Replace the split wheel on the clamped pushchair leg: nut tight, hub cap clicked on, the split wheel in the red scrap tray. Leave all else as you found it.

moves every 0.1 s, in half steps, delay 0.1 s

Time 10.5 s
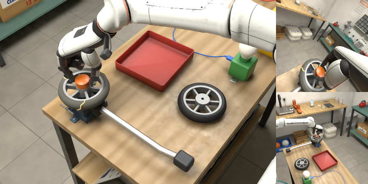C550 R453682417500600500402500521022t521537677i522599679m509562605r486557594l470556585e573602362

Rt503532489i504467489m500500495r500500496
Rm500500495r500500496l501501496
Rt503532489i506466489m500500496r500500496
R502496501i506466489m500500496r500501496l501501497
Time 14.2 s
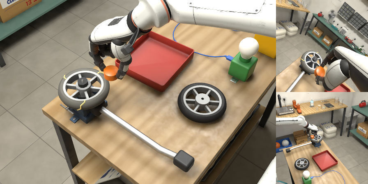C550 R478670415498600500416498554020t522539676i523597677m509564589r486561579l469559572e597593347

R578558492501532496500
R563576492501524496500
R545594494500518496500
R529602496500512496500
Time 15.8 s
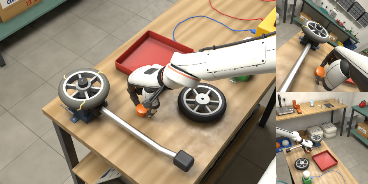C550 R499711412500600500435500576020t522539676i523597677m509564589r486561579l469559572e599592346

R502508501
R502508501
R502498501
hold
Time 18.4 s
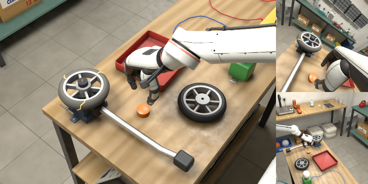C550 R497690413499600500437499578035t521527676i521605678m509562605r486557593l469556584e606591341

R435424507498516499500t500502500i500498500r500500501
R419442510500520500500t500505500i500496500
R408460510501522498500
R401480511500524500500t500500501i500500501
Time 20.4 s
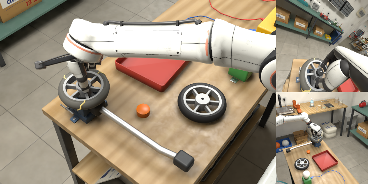C550 R453684417500600500469500595027t521533677i521600678m509562605r486557594l469556585e564605355

Rt500504500i500496500
Rt500510500i500491500
Rt500513500i500487500
Rt500501500i500498500
Rt501508498i501491497m500500498r500500498l501500499
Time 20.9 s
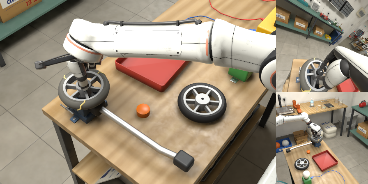C550 R453684417500600500469500595013t521542677i521591679m509561605r486557594l469556585e565605355

Rt502519494i503480493m500500496r500500496l501500496
Rt503531490i505469489m500499495r500500496
Rt503530490i505470489m500500495r500500496l501501496
R502496501500496500500m500500495r500500496l501501496
R502496501500476500500m500500495r500500496
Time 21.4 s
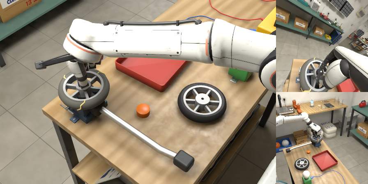C550 R453684417500600500469500595010t521544676i522589677m509561600r486557590l470556581e565605355

R504496500499456502500m500500496r500501496l500501497
R504498500499448502500m500500496r500501496l500501497
R503498499499446502500m500500496r500501496l500501497
R501498498497444501500t496528490m500500496r500501496l500501497
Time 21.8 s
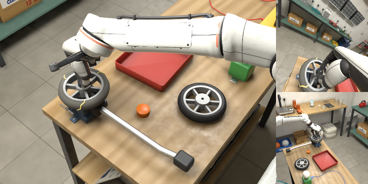C550 R453684418501600500445500583009t526545676i522589677m510562595r486557585l470558576e570602355

R503498499497446501500i505470489m500501496l500501497
R503498499499446504500t494528490r499502498
R503498499499448504500
R504498500497450501500m499501499r499502499
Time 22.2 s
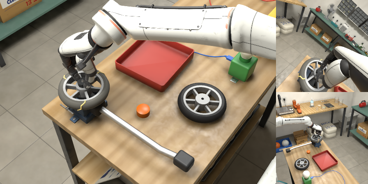C550 R453684418501600501416500554009t526545676i522589678m510563590r486558581l469559573e573601358

R504498501497452501500
R504498501497464501500
R504498501497484501500
hold
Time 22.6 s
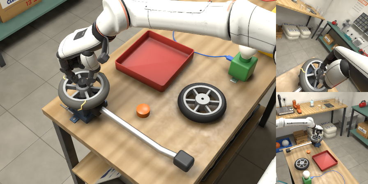C550 R453683417500600501402500522010t522545676i522589678m509564589r486560580l469559572e573602361

hold
Rt500520494i504478493r500501499
Rt500506498i501493498
Rt500499500i500501500r500499500
Rt500499500i500501500r500499500
Rt500498500i500502500
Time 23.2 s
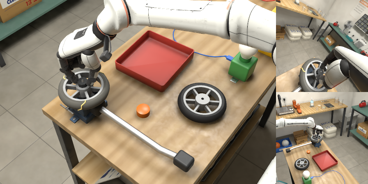C550 R453683417500600500402500521013t522543676i522591678m509564589r486560580l469559572e573602362

Rt500498500i500502500
Rt499493500i499506500m500500503r500499502l500499502
Rt499491500i499509500m500499507r500499505l500498505
Ri500506500m500499505r500499505
Rm500499510r500499509l501498507
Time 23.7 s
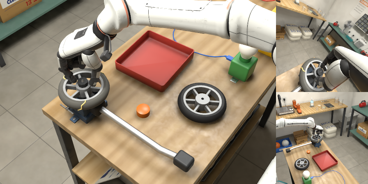C550 R453683418500600500402500521024t521535676i521599678m509563594r486558583l469557575e573602362

R505498498m500501506r500499507l501500505
R517496496m500501506r500499506l500500504
R524494492m500500503r500500503l500500502
R519492484m500500503r500500503l500500502
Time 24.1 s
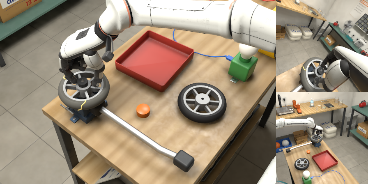C550 R455683417500600500402500521027t521533676i522601678m509563601r486557591l469557582e574602361

R514496475m500500503l501500502
R517498472i500494499m500500502l501500502
R524498477m500499502l501499501
R530498488i500491499
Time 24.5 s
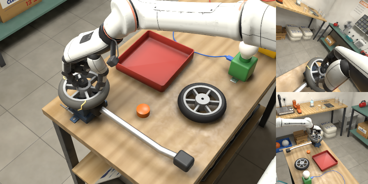C550 R458683412500600500402499521030t521533676i521606679m509562604r486557594l470556584e578599358

R535498498i500489499
R534498511i500489499
R530498522i499492499
R523498530
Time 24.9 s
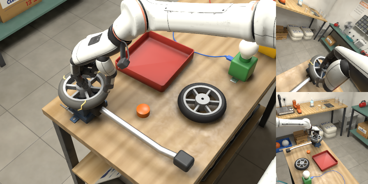C550 R464683411500600500402500520024t521533676i523595678m509562605r486557594l470556584e582597356

R514498531i498501500
R502498529i499504500
R492498527i500505500
R482498523i500507501
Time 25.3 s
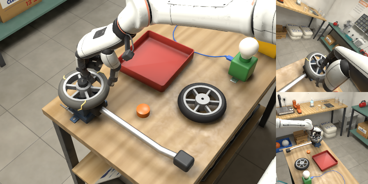C550 R465683418500600500402500521023t521533676i522593677m509562605r486557594l470556584e582598358

R476500517i499510502
R471500504i499511502
R471500491i499512502
R473500481i499510501
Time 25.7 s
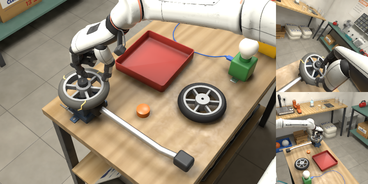C550 R460683421500600500402500521026t521533676i521599678m509562605r486557594l470556584e578600361

R480498473i500505501
R491496469
R500498468i501498500
R509498471i501495499
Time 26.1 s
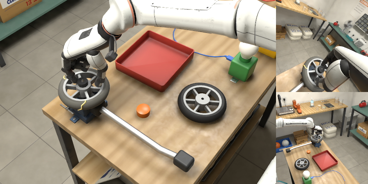C550 R456683416500600500402500521030t521533676i521608679m509562605r486557594l470556584e576601360

R518498477i501493499
R527496485i500493499
R533496493i500491499
R535498505i500490499
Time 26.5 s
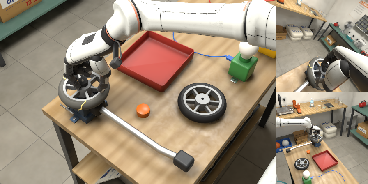C550 R460683410500600500402500521030t521533676i522606679m509562605r486557594l470556584e579598357

R532498517i499490498
R526498527
R517498532
R507498533i498502501
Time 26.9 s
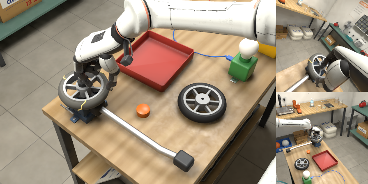C550 R465683414500600500402500520023t521533676i522594677m509562605r486557594l470556584e583597356

R497498529i499503501
R488498525i499505501
R480500518i499507501
R473500509i499509502
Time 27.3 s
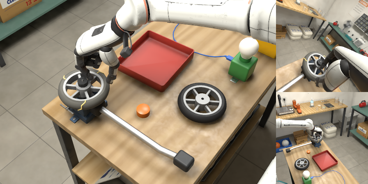C550 R464682420500600500402500521023t521533676i522593677m509561605r486557594l470556584e581598359

R470500499i499510502
R471500487i499511502
R475500475i500509501
R484498470
